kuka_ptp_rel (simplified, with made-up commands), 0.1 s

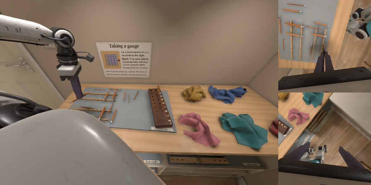R joints 6 114 34 134 -50 92 -109, 274 -280 331, 15 3 -99, -29 -95 -8, 128. L joints 35 134 -49 120 -62 80 -37, 183 520 218, -17 1 -99, -52 -85 8, 6. Torso joints 387. Base. Head 42 41. Camera 132 57 544, 56 51 -66, 67 -74 0

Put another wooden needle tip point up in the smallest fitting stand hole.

L: PTP_REL {A1 -0.24, A2 -1.40, A3 2.76, A4 -1.61, A5 3.00, A6 1.24, A7 1.20}
L: GRIP(0.0)
